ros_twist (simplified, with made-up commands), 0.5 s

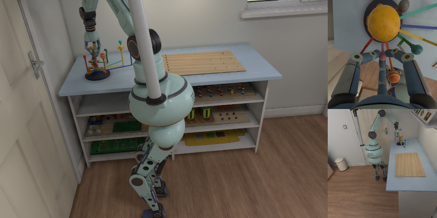R 365 -367 958, 4 -7 -100, -100 -3 -4, 13, tips 0 -13 146, 13 8 146, -13 7 146. Base. Camera -240 1150 1536, 11 -83 -54, -99 -10 -5

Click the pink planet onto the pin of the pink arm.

twist: {linear: {x: 0.004, y: -0.008, z: 0.028}, angular: {x: 0.11, y: 0.07, z: 0.00}}
gripper: {position: 0.000}
thumb: {thumb_x: 0.000, thumb_y: 0.000, thumb_z: 0.000}
index: {index_x: 0.000, index_y: 0.000, index_z: 0.000}
middle: {middle_x: 0.000, middle_y: 0.000, middle_z: 0.000}
cmd_vel: {linear: {x: 0.000, y: 0.000}, angular: {z: 0.000}}
